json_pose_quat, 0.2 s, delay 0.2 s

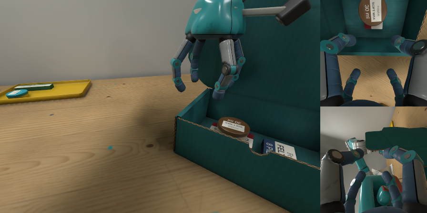R 475 -173 289, 4 99 -10, -74 -4 -68, 46, tips 0 -30 123, 29 0 124, 0 30 123, -29 0 123. L 404 108 116, 1 0 -100, -74 -68 0, 74, tips 0 44 123, 44 0 123, 0 -44 123, -43 0 123. Base. Head 32 29. Camera 155 48 200, 74 47 -48, 53 -85 0
{"right": {"position": [0.475, -0.173, 0.289], "rotation": [0.619, -0.674, 0.312, 0.255], "gripper": 0.046, "thumb": [0.000, -0.030, 0.123], "index": [0.029, 0.000, 0.124], "middle": [0.000, 0.030, 0.123], "ring": [-0.029, 0.000, 0.123]}, "left": {"position": [0.404, 0.108, 0.116], "rotation": [0.001, -0.916, 0.402, -0.003], "gripper": 0.074, "thumb": [0.000, 0.044, 0.123], "index": [0.044, 0.000, 0.123], "middle": [0.000, -0.044, 0.123], "ring": [-0.043, 0.000, 0.123]}, "base": [0.000, 0.000, 0.000], "head": [0.562, 0.498]}

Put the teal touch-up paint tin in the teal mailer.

{"right": {"position": [0.475, -0.172, 0.289], "thumb": [0.000, -0.029, 0.123]}, "left": {"position": [0.398, 0.212, 0.114], "rotation": [0.001, -0.924, 0.383, -0.001], "thumb": [0.000, 0.043, 0.123], "middle": [0.000, -0.045, 0.123]}}
